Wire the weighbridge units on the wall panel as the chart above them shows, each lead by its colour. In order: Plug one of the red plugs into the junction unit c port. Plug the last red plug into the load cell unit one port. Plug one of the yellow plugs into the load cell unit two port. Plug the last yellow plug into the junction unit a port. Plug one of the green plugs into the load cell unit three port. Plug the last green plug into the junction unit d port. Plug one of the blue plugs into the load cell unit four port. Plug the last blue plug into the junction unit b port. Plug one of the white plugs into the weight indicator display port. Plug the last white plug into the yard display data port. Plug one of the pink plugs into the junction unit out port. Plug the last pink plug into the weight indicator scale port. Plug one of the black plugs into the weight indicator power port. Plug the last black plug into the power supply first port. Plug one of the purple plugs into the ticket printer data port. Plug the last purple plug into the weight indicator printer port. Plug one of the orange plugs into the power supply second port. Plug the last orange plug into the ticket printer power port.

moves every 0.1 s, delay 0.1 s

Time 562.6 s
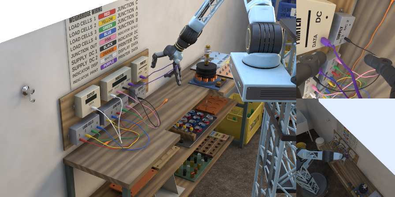C527 R519748815446582517581557484067t500454672i530624657m500544674r470631651e624598796

R498494499499499502500r500504493e510502501
R498494498499499502500r500504493
R499495498499499502500r500504493
R498494498499499502500r500504493
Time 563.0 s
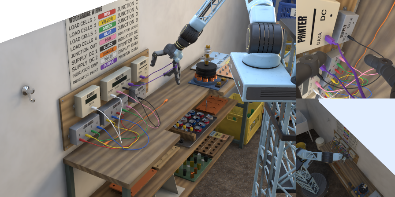C527 R518746814443581516579559484067t500454672i530624657m500544674r470631651e627598796

R498495499499499502500r500504493
R498494499499499502500r500504493
R499495499499499503500r500504493
R499494498r500505493
